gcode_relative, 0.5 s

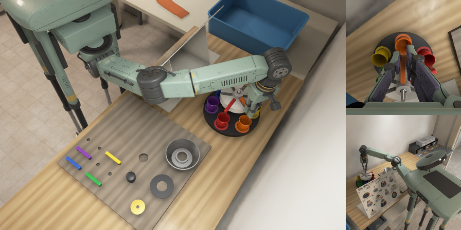R 781 281 1027, 0 0 -100, -32 -95 0, 11. Base. Camera 958 -302 1826, -37 37 -85, 67 74 4

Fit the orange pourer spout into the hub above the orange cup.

G91 G1 X0.1 Y-0.2 Z-13.2 A0.0 B0.0 C0.0 S6.3
